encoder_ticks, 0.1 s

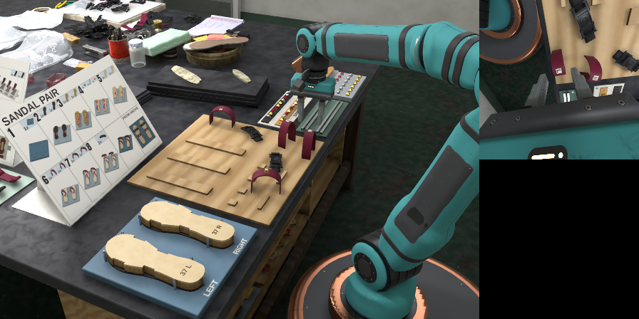R joints 34 -24 129 1 75 50, 345 -191 131, 0 1 -100, 100 9 1, 42. Camera -9 988 805, 36 -75 -55, -90 -43 -1
2440,1776,3514,2056,2903,2620,42

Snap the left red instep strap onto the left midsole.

2447,1780,3521,2047,2891,2623,42
